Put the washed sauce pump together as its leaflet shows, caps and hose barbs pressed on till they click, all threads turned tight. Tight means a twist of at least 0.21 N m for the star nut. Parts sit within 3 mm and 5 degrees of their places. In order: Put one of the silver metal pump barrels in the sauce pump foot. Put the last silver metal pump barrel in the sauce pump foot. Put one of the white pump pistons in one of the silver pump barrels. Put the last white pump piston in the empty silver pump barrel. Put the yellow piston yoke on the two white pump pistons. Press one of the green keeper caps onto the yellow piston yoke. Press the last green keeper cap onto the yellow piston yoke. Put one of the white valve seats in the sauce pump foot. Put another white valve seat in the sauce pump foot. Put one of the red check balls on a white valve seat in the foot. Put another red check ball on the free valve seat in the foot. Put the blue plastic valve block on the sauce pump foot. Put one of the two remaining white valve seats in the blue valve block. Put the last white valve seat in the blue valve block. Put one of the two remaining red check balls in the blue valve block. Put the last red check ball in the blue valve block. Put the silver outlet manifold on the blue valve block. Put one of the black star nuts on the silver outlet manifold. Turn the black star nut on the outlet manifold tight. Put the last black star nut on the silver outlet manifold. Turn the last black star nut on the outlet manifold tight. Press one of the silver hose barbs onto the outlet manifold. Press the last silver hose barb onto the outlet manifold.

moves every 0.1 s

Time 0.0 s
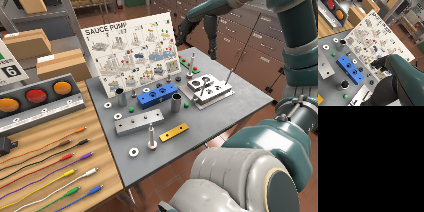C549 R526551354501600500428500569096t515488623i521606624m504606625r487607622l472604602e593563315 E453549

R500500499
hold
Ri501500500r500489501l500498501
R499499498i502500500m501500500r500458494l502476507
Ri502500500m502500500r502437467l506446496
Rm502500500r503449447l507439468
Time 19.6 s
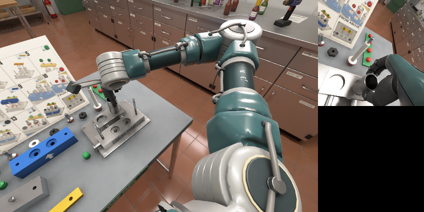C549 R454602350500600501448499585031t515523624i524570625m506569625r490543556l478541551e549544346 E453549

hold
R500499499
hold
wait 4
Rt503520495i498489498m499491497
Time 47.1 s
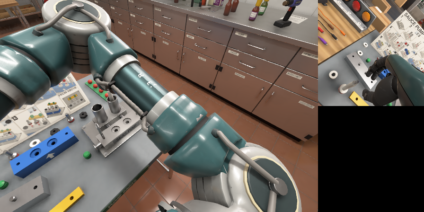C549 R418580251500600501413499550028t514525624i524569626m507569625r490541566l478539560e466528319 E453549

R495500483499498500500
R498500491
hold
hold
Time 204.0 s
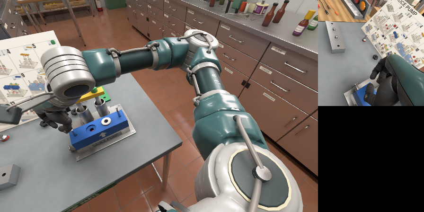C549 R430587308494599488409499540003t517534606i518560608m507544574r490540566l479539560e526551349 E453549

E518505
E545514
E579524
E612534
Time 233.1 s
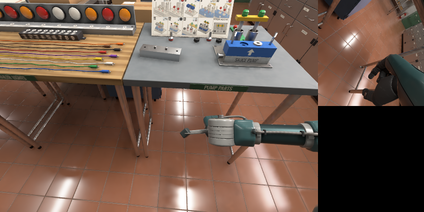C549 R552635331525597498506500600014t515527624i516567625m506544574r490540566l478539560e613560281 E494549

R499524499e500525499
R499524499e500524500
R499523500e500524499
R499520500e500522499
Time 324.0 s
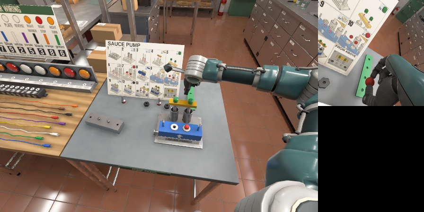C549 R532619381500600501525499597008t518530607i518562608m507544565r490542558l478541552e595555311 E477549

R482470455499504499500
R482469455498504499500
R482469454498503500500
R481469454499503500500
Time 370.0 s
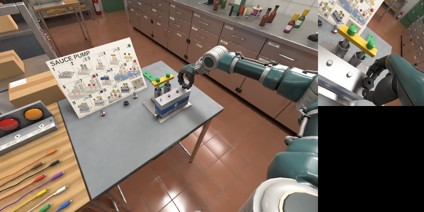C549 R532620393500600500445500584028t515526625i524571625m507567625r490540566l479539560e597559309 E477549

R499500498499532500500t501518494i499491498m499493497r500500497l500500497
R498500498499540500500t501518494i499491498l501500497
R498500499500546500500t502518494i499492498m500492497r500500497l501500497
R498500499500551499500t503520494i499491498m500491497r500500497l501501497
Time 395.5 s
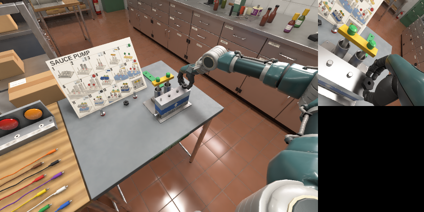C549 R532621393500600500442500581029t513524624i525569625m506569624r491540560l479539554e596556310 E477549

hold
hold
R499499499500501500500t502500501i499500501m500501501r500500505l500500504
R499500499500504500500t502504501i499497501m500497501r499500507l500500506
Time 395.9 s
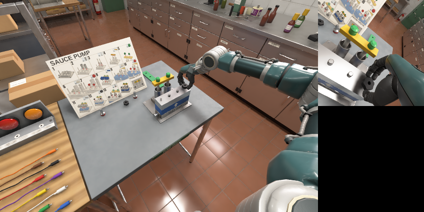C549 R532621393500600500441500581030t514524624i524569625m506569625r491539562l479539556e596556310 E477549

R499500498499516500500i499496500
R500500497499529500500t501502500i500499500m501500500
R500500498500537500500t501506498i500497499m500499499r500501499l501500500
R500500498500542500500t501511497i499494499m500495498r500500497l501500497
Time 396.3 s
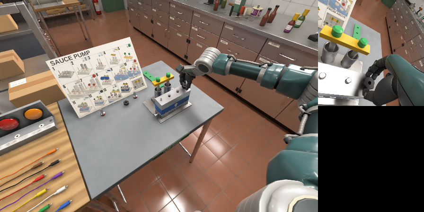C549 R532621393500600500478500597026t515527624i524567626m506568625r490540566l479539559e596556310 E477549

R499501498499547500500t501514496i499492498m499492497
R499501499499552499500t502516495i498490497m500491497r500500497
R499501498499555499500r500500497l501500497
R500501498499556499500
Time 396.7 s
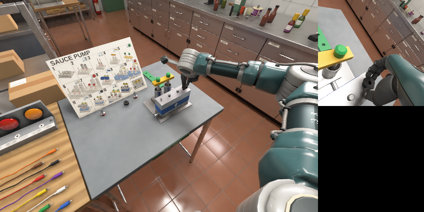C549 R532621393500600500548500588023t515528624i524566625m506567625r490540562l479539555e587558318 E477549

R500501497499557500500t502517495r500500497e457505528
R500501497498557499500t502518494r500501497l500500498
R499501497498555499500t501516496i499492498m500493498r500500498
R499502496498538499500t500507498i499497499m500497499r500500501l500500499
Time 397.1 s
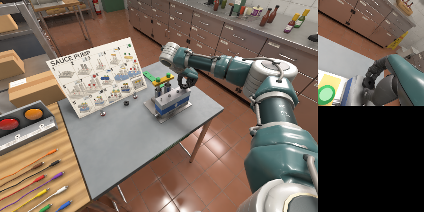C549 R532621394500600501595499530023t515528624i524566625m506567625r490540559l479539553e571561328 E477549

R500501496499516500500t500499500i499500500m500501500l500500501
R500501497500486501500t500498500i500501500
R500501498500462501500t499498500i500501500m500502500e531493486
R500500498501447500500t499499500i500501500
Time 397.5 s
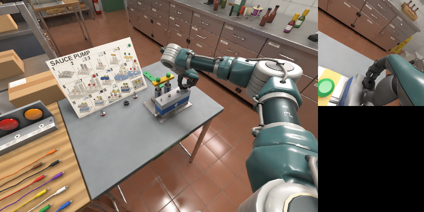C549 R532621393500600500585500553028t516525624i524568625m506569625r490540561l479539554e573561327 E477549

R500498499501443500500m500501500
R500497499501442500500e542494473
R499497500501442501500i500501500l501500501
R499497499501443501500
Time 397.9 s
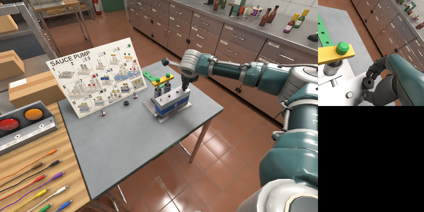C549 R532622393501600499522500598029t515525624i524569625m506569625r490540561l479539555e588558317 E477549

R499498499501444501500e527494477
R499497499502449501500r500500501
R499497500502456502500t500499500r500500502l500500502
R499497499501460502500t500500501i500499500m500500501r500500505l500500505
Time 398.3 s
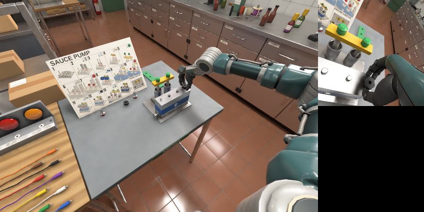C549 R532621393501600499463501593030t515525624i524570625m506569625r490540562l479539556e596556310 E477549

R499497499501472502500t500504500i500495500m500496500l500500504
R499497500502488501500m500496500
R499499499501508500500t500506498i499497499m500498499
R499499498500525500500t501515496i499495498m500495498r500501498l500500498
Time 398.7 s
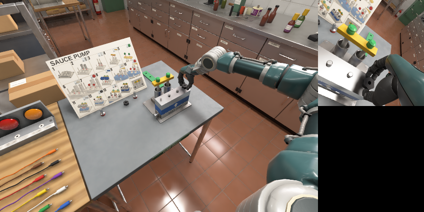C549 R532621393501600500449501586026t514526624i524567625m506567625r490540566l479539559e596557310 E477549

R499499498500535500500t502522493i498491497m499492496r500500497l501500497
R499499499500542500500t503525492i498489497m499489496r500500497
R499499499500546500500t504525492i498488497r500500497l501501497
R500500499499550500500m500489496r500500497
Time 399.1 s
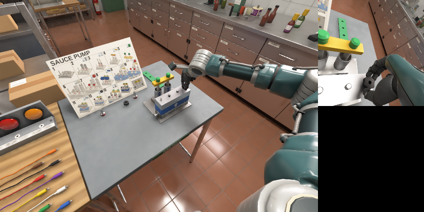C549 R532621393500600500505500600023t514528624i523567625m506566624r490540562l479540556e594557312 E477549

R500500499499554500500t503523492m500490496r500500497l500500498e469501526
R499500499499556499500t503521493i499490497m500491497r500500497l500500498
R499501498499557499500t502519494i499491497m500492497l500500498
R500501498498557499500t502518495i499492498m500493498r500501497l500501498
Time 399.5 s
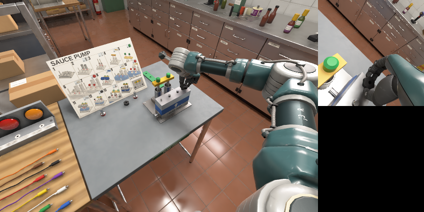C549 R532621394499600501574500568023t514528624i524566625m506566624r491540559l479540553e581559323 E477549

R500501497498557499500t502517495i499493498m500494498l500501498e453508524
R500501497498545499500t501509498i499496499m500497499r500500499l500500499
R500501497499524500500t500501500i500499500m500499500r500499502l500499501
R500501497499495500500t500499500i500501500m500501500
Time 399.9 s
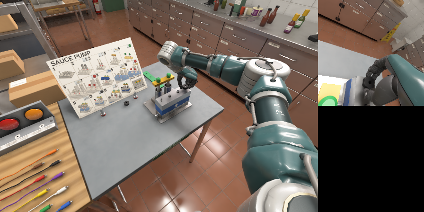C549 R532621393500600501597500524025t514527624i524567625m506567625r491540558l479540552e568561329 E477549

R501501497500468500500t500499500m500501500r500500501
R500500498500451500500t500498500i500502500m500502500e538492482
R500498498501444500500m500502500
R499498499501443501500m500501500
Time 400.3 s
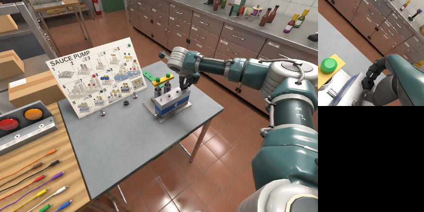C549 R532621393501600500562500578030t514524624i524569625m506569625r491540559l478540553e580559323 E477549

R499498499501443501500e540495472
R499498500501443501500t500499500r500500502l500500502
R499497499501444501500m500501500
R499498499501447501500i500501500e521494482
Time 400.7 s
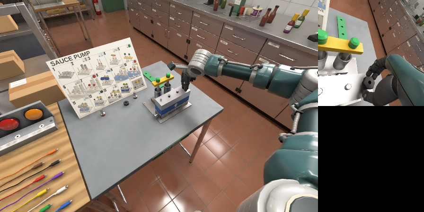C549 R532622393501600499499501600030t514524624i524569625m506569625r491540560l478540555e593558313 E477549

R499498499502454501500r500500502l500500502
R499497499502459501500
R499498499501468501500r500500502
R499498500501482502500t501500500r499500502l500500502
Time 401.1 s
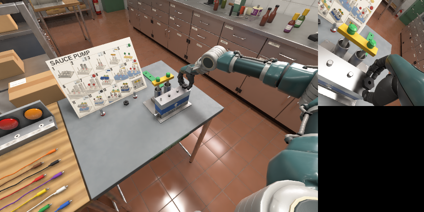C549 R532621393501600500445501584031t514524624i524570625m506570625r491540562l478540556e596556310 E477549

hold
Rr500500502
R499498498r500500502l501500501
Rl501500501
hold
Rt500505500i500496500m500496500l500500501
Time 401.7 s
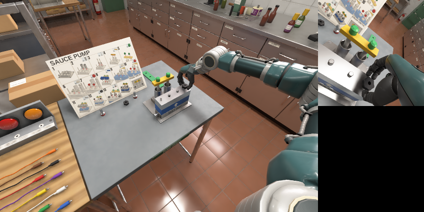C549 R532621393500600500441500581031t515524624i524570625m506570625r490540565l479539559e596556310 E477549

R500499499500501500500
R500500498500508500500i500496500m500496500
R499500498500521499500t500505499i499499500m500499500
R499500498500531499500t501517495i498493498m500494498r500501498l500500498
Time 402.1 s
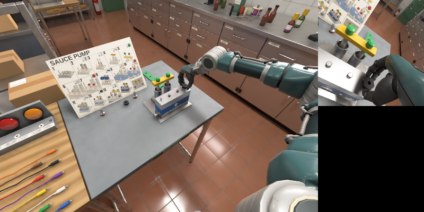C549 R532621393500600500447500585026t515526625i524567625m506567625r490540566l479539559e597556310 E477549

R499500498500539499500t503527490i498488496m499489495r500500497
R499500498499547500500t505523492l501500497e487512511
R499500499500546500500t506531487i498483495m499486494r500500497
R499500499500534500500t507533486i498482494m500485494r500500497l501501498
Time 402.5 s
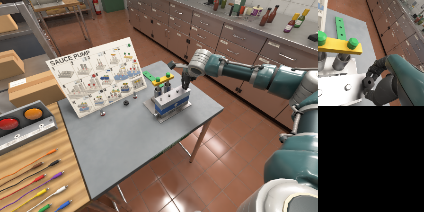C549 R532621393499600500508500600021t513529624i524567625m505565624r490540562l479539556e593559313 E477549

R499500499500523499500t507536484i497480493m500484493l501501498
R500500499499519499500r500500497l500500498
R499500499499519499500t507534485i497481494m499485494l500500498
R500500499499519500500
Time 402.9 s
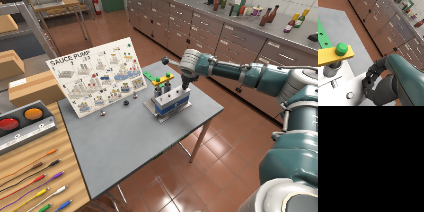C549 R532621393500600500537500593021t513529624i524566625m506565624r490540559l479540554e588560318 E477549

R500500499500519500500t508532487i497483495m500486495r500501498l500501498
R500501498499519499500
R499501498499519499500t508529488i497485495m500488495l500501498
R499501498499519500500t507527490i498486496m500489496r500501499
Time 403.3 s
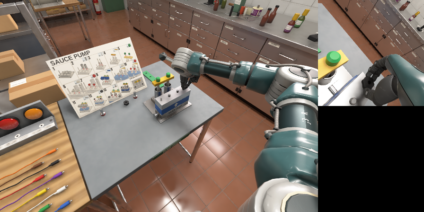C549 R532620393500600501560499580021t513529624i523566625m506565624r490541557l478541552e583561321 E477549

R500501498499519500500t507526491m500490496l500501499
R500502498499519500500t507525491i498487496r499501499
R499502498499518499500r499501499e484500509
R499502498499519499500t508524492i498488496m499491496r500501499
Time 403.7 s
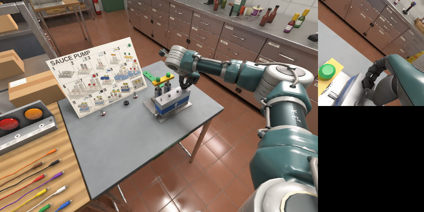C549 R532621394500600501578500562021t513529624i524566625m506565625r490542556l478542551e577562325 E477549

R500502498499519500500r500501499
R500502497499519500500t509525491i498487496m499490496
R500502497499516500500
R500502498499512500500t510527490i497486496m500489496
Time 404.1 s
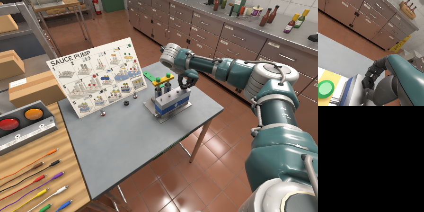C549 R532621393500600501591499541021t512529624i525566625m506565624r490543556l478542551e572563327 E477549

R500502498499508500500t510528489i497485495m500488495
R500502497499507500500t511529489
R500502497499507500500
R500502497499507500500
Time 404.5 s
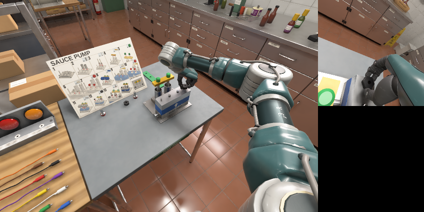C549 R532621393500600501595500532021t512529624i525565625m506565624r490543556l478542551e569564328 E477549

R500502497499507500500
R500502497499507500500
R500499498500499500500t513528489
hold
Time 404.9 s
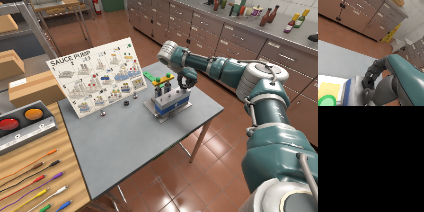C549 R532621393500600501596500526021t512529624i525565625m506565624r490543556l478542551e568564329 E477549

hold
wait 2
Rt510523492i497488496m499491497
Rt504509498i499495499m500496499
Rt500499500i500501500m500501500
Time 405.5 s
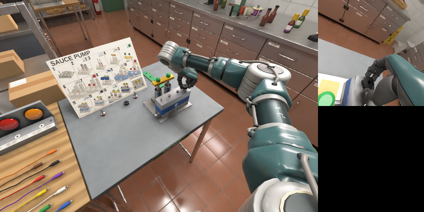C549 R532621393500600501596500529022t513528624i525566625m506565625r490543556l478542551e569564328 E477549

Rt500499500i500501500
Rt501499500i500502500m500502500
Rt501499500i500502500m500503500
Rt501495500i500505500m500505500r500500501l500500501
Rt502492500i499506500m500506500r500500503l501498503
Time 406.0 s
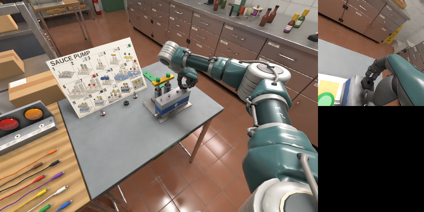C549 R532621393500600501596500528029t513525624i525569625m506569625r490543556l478542551e569564328 E477549

R499499499i499504500r500497505l501497504
Rt501497500i499502500m500503501r500498506l500499503
R499498499t501500500r500499503l500499502
R499490498r500500502l500500502
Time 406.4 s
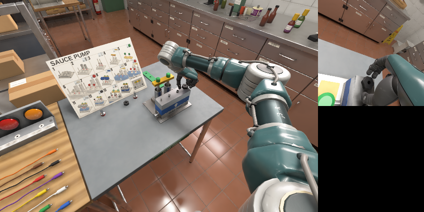C549 R532621393500600501596500528040t515519624i524574625m506574625r490540562l478540555e568564328 E477549

R499480498r500500502
R497465497500498500500l500500502
R494456495500496500500t500498500i499503500m500502500r500500502
R487457489500490500500r500500502l501500502e505480499
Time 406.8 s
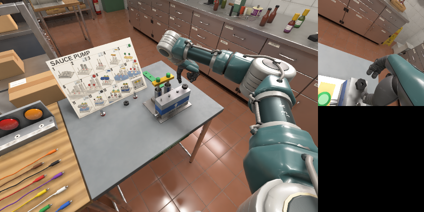C549 R531609393500600501595500531040t515519624i524574625m506574625r490540564l478539557e569560328 E477549

R480468484500485500500i500502500r500500502e506477499
R475485480500481500500e506485498
R474500480500480500500l500500501e505496498
R474511480500480500500
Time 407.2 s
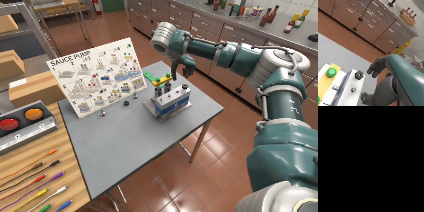C549 R522601386500600501585500552043t515518624i524576625m506576626r490540566l479539559e572554328 E477549

R475514480500481500500
R474514480500480500500
R474513481501480500500
R474514482500480500500
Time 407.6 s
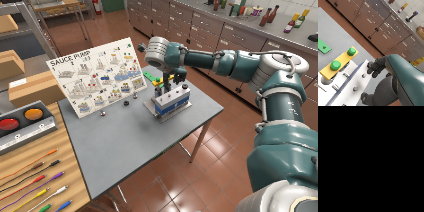C549 R512607379500600501567499574044t515517624i524576625m506576626r490540566l478539559e572556327 E477549

R474514484500481500500
R474514486500481500500e498503501
R474515489500480501500
R474514492500480501500
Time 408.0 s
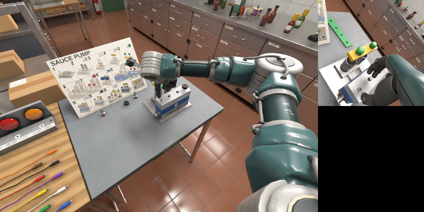C549 R502613373500600500545500589044t515517624i524576625m506576626r490540566l478539559e571558328 E477549

R475514493500480500500
R474514496501480500500
R474514498501480501500
R474514501500481501500
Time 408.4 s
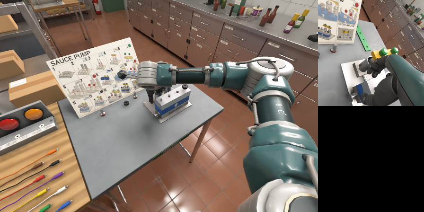C549 R491619372500600500518500598044t515517624i524576625m506576626r490540566l478539559e568561329 E477549

R474513503500481501500
R473514505501481500500
R474514507501480500500
R473514510500480501500
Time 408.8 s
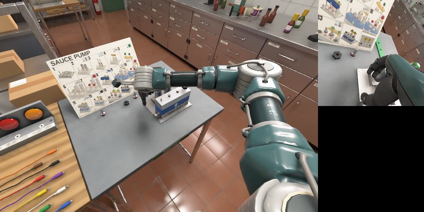C549 R481625374500600500490500600044t515517624i524576625m506576626r490540566l478539559e564563330 E477549

R474514512500480501500
R473514513501481501500
R474514514501481501500
R473514515500480501500
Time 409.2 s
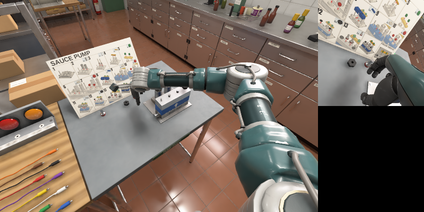C549 R471630379500600500467500594044t515517624i524576625m506576626r490540566l478539559e558566332 E477549

R473514516500480501500e477504505
R474514516501481501500e475503505
R475512515501482501500
R479511513501484501500
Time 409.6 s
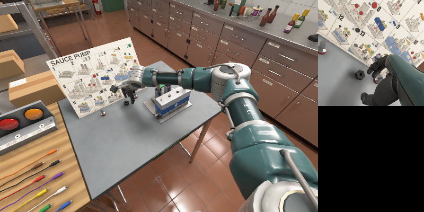C549 R460637387500600500440500580044t515517624i524576625m506576626r490540566l478539559e549568334 E477549

R482509511501487501500
R487507507501491500500
R490504504500494500500
R495502501500496500500
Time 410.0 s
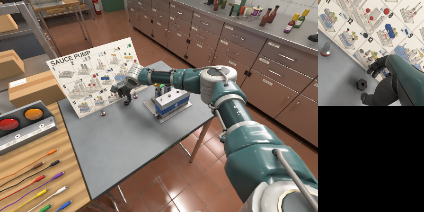C549 R454640390500600500429500571044t515517624i524576625m506576626r490540566l478539559e542570334 E477549

hold
hold
hold
hold
